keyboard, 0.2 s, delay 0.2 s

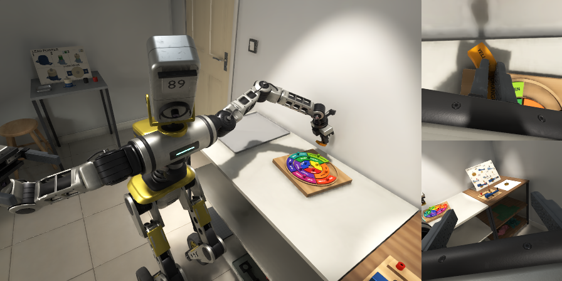R -349 336 355, 99 7 -13, -13 -3 -99, 110. L 621 674 1038, 48 87 14, 29 0 -96, 11. Base. Camera 786, 1 55 83, 100 -3 0

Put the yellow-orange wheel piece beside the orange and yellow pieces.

L> d1 f3 s34 q13 x11
